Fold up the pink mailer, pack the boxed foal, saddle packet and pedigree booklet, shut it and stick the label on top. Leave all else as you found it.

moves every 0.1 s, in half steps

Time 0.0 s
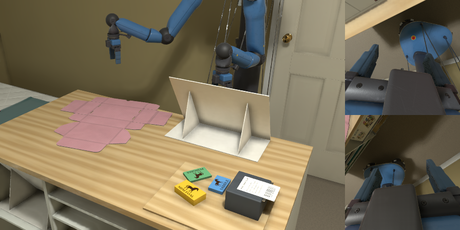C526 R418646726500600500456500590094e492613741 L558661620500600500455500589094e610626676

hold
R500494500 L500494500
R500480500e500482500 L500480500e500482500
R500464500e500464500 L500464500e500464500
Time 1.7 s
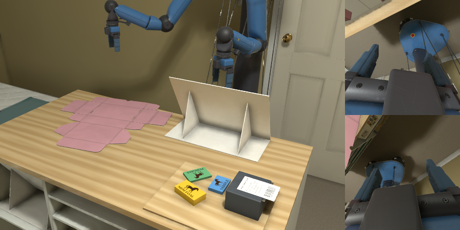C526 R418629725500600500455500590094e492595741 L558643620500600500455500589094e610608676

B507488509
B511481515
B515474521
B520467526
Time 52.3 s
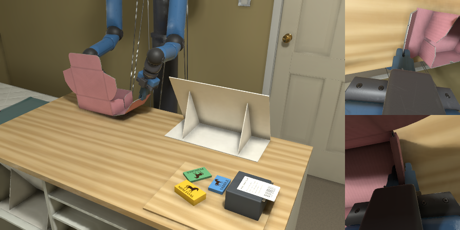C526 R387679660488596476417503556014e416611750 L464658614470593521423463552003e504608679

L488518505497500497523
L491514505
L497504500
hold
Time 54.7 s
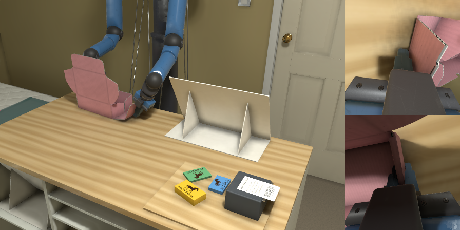C526 R387679661485596478417499555013e416611750 L455682619458586529429449548000e502607675

L473480518514498525500
L475470520518500529500
L473468518519500531500
L472470517521500530520
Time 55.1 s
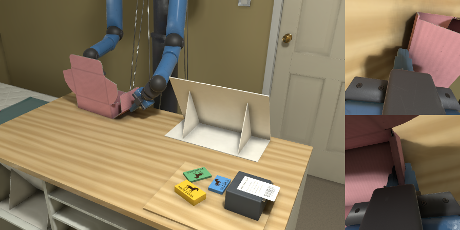C526 R387679661485596478417499555013e416611750 L450676623441570539442429539000e503606672

L471478518518502527500
L471484518516500524540
L481488514509500513500
L490486509502500506540
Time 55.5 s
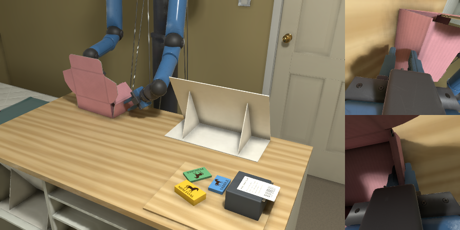C526 R387679660486596478417501555013e416611750 L445672626432558546452418532036e502605669

L491484508501500501529
L488482508
L490484506
L490486506
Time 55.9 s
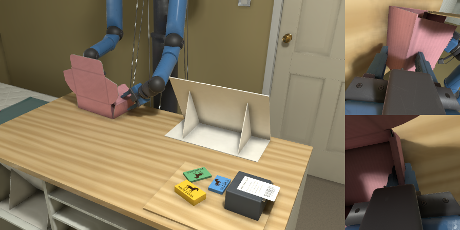C526 R387679660485596478417500555013e416611750 L443669627432557546452418532058e502606672

L490490506
L491492505
hold
hold
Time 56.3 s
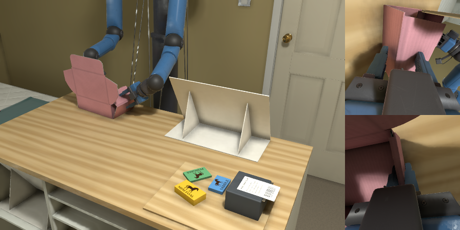C526 R387679661485596478417500555013e416611750 L441667628432557546452418532058e502607674

hold
hold
hold
L499500499
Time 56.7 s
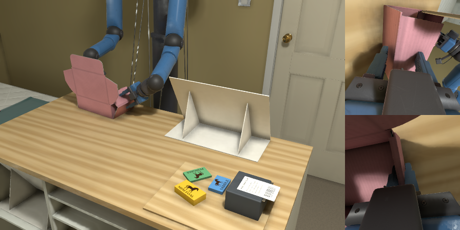C526 R387679661485596478417500555013e416611750 L441667628432557546452418532058e502607674

hold
hold
hold
L484500509496500496503
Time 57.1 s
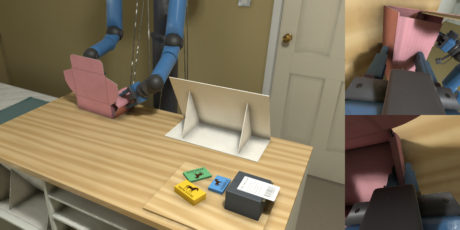C526 R387679661485596478417500555013e416611750 L441667628432558546452418532058e502606673

L472502517491500487500
L470506521479500468500
L473510518465500448497
L480520507450498443500
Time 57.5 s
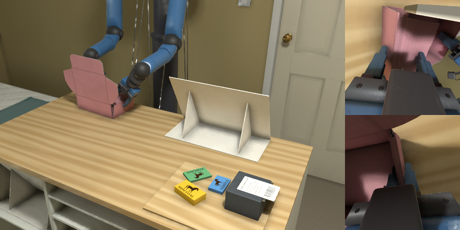C526 R387679661485596478417500555013e416611750 L435669632454583530431445547061e500609682

L486528494438494448484
L490532480427490466500
L490532471420488483490
L492530467421488495495
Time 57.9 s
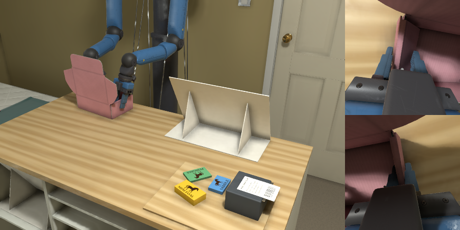C526 R387679661485596478417500556013e416611750 L433676628474593475419493558039e504611696

L495520467430492503496
L504512478453496499500
L512506487478498493470
L510504491493500493500
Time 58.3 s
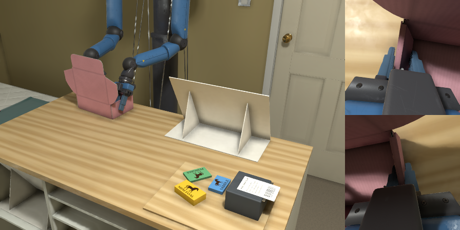C526 R387679660485596478417500556013e416611749 L433677624475582449418510556030e509612702

L509506492498500494500
L509510495
hold
hold
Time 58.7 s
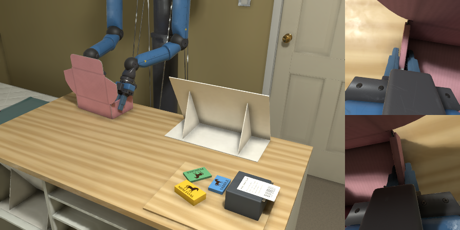C526 R387679660485596478417500556013e416611749 L433677624472582450418507557017e510612702

hold
hold
L504518496496496490497
L503528497
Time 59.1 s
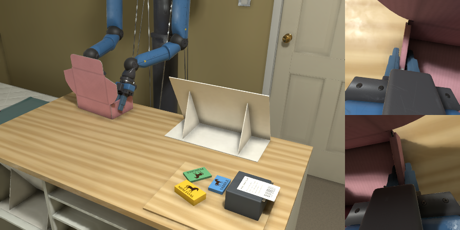C526 R387679660485596478417500556013e416611749 L433677623473582449418508557016e510612702

L504534499
L504542499498498491500
L503540497
L504536499
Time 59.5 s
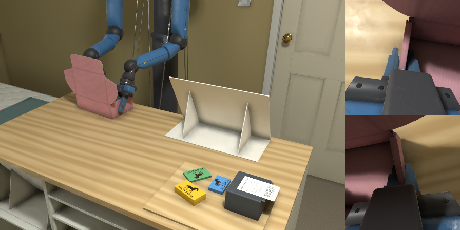C526 R387679661485596478417500556013e416611749 L433680623474582449418509557018e509612701

hold
L504532499499496493512
L503532497
L500526497
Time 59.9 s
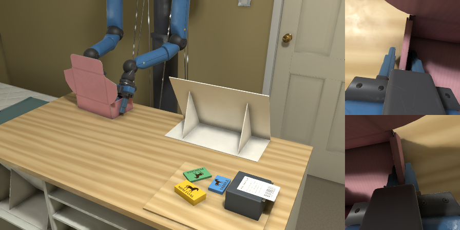C526 R387679661485596478417500556013e416611749 L434681624476583450419511557030e508612701

L500514497
L500504497
L500504497
hold
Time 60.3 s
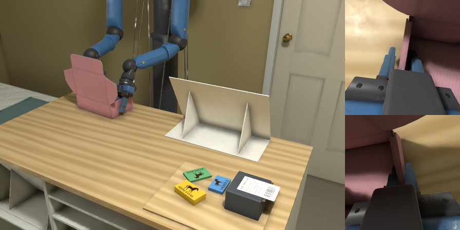C526 R387679661485596478417500556013e416611750 L434680624477583449418511556030e508612701

L500506497
hold
L500506500497498500503
L500498500
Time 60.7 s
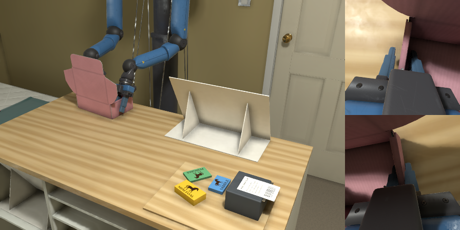C526 R387679661485596478417500556013e416611750 L434680623477582448418512556030e508612701

L500488500
hold
hold
L500500500
hold
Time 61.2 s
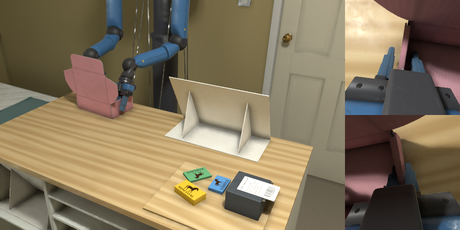C526 R387679661485596478417500555013e416611750 L434678623477582448418512555033e509612702

L501500499500500500477
hold
hold
hold
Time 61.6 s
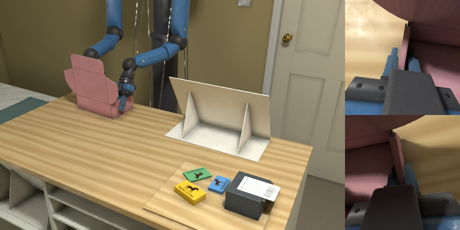C526 R387679661485596478417500555013e416611750 L434678623477582448418512555017e509612702

hold
hold
hold
L501502499497500497494
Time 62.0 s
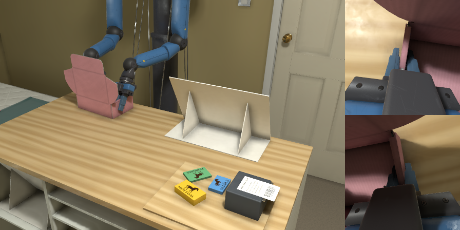C526 R387679661485596478417500555013e416611750 L434678623475582449418510556016e509612702

hold
hold
L501512499498500494508
L501520499
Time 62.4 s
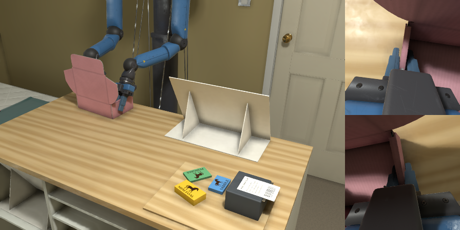C526 R387679661485596478417500556013e416611750 L434678623475582449418510556016e509612702

L501528499
L501534499499498496508
L501532499
L501530499497500497500
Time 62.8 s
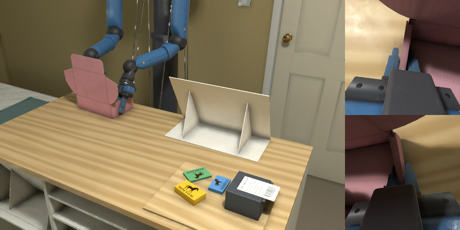C526 R387679661485596478417500556013e416611749 L434681623476583449417510556018e508612701

L501532499
L501532499
hold
L501532499496500498512
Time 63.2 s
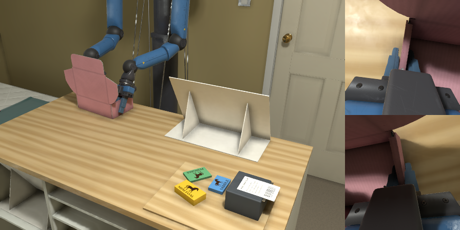C526 R387679661485596478417499556013e416611749 L434681623476583450418510556018e508612701

hold
hold
L500530497
hold
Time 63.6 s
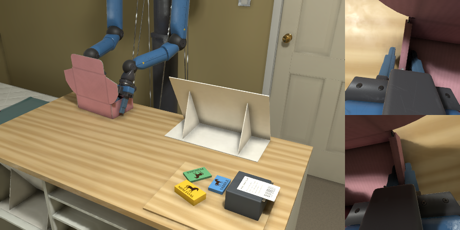C526 R387679661485596478417499556013e416611749 L434681624477584451418511557030e507612700

hold
L502526496
L502512496
L502500496
L500498494
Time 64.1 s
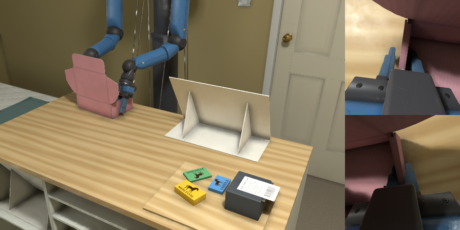C526 R387679661485596478417500556013e416612750 L434681624477584451419511557030e508612701

L499500496
hold
hold
L499492499505500512500
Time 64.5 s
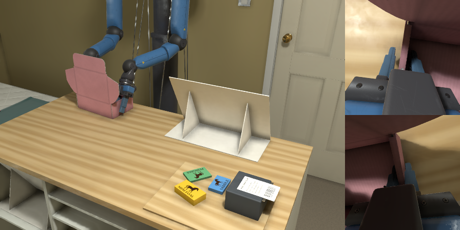C526 R387679661485596478417500556013e416611750 L434680623477583449418512556030e508612701

L499478501514498519500
L505460509530498500500
L513450521547500477500
L514442525554500465500
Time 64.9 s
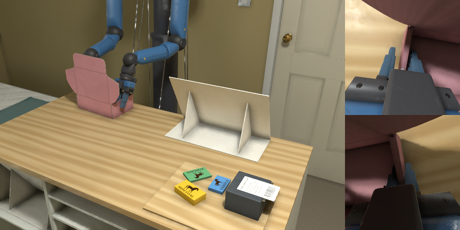C526 R387679661485596478417500555013e416611750 L435672626478592468417500556030e506612699

R499498499 L517438528559500461500
R502496506501496499500 L521440535547496469500
R510494515500490500500 L527450546524490484500
R513494518501490501500 L524468543507490493500
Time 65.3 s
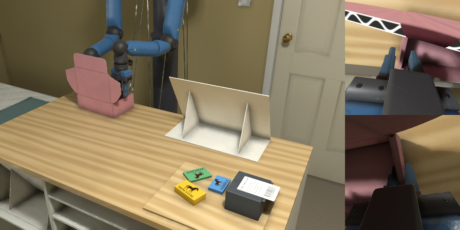C526 R388679662487597478415500552013e416612752 L440660633499600499415500553030e498610690

L514486522501494499500
R501498504500498500500
R499500499
R497500497499500499500 L499502499
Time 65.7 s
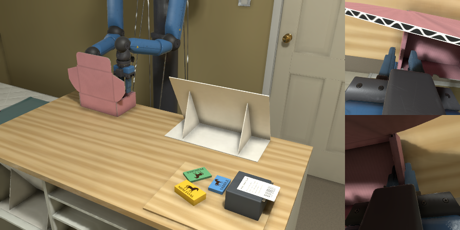C526 R389678664486597478413499550013e417612753 L442658636500600499414500551030e499610691

hold
L522490483498490494520
L561472448490472485500
L588458424484458479500
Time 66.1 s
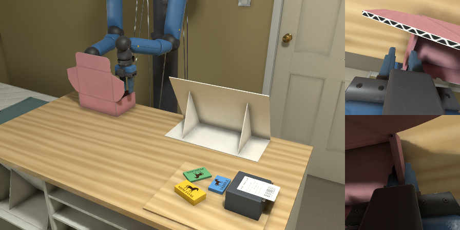C526 R388678663487597478413499550013e417612753 L448656630505600496410507542030e499610690

L596456418483454478500
L596456418480456478500
L596456418476456479500
L596454418476456479500
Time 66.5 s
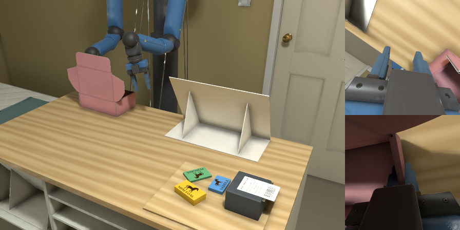C526 R388678663486597478413499550013e417612753 L469646612524596486403525507050e498609684

L597452419477458480500
L597454422479458479500
L597454422480456478500
L595452421482454476500
